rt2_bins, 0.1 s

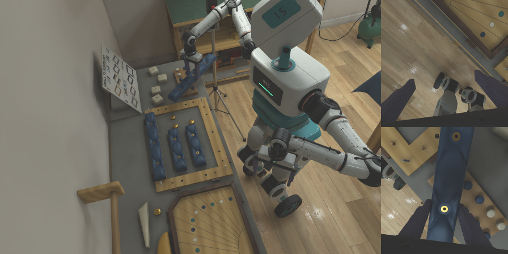R 269 -522 105, 0 -1 -100, 47 -88 1, 57. L 327 309 177, 0 0 -100, 60 -80 0, 128. Base. Camera 803 735 1242, -22 -61 -76, -89 45 -10

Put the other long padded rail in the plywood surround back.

0 136 148 129 128 128 141 162 128 128 128 128 128 128 0 128 128 128
